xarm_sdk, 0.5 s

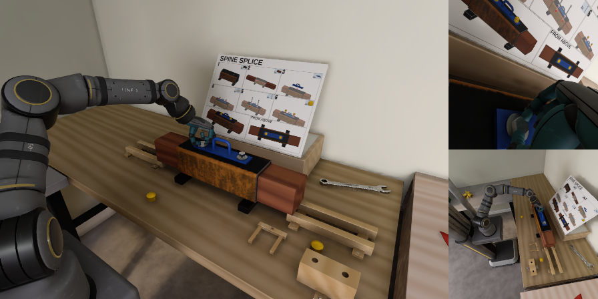R 593 69 950, -2 1 -100, 79 -62 -2, 5, tips 14 26 90, 15 51 91, 6 36 54. Base. Camera 18 -418 1348, 72 50 -48, 57 -82 -2
arm.set_servo_cartesian([593.2, 69.3, 950.1, -178.7, 0.0, 51.8])
arm.set_gripper_position(57)
arm.move_thumb(13.6, 25.5, 90.1)
arm.move_index(15.0, 50.6, 91.3)
arm.move_middle(5.6, 36.5, 54.5)
base.move(0.0, 0.0, 0.0)

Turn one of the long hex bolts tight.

arm.set_servo_cartesian([592.8, 69.6, 950.0, -180.0, 0.2, 20.0])
arm.set_gripper_position(0)
arm.move_thumb(15.2, 32.1, 87.6)
arm.move_index(16.1, 44.5, 88.0)
arm.move_middle(5.6, 37.3, 53.2)
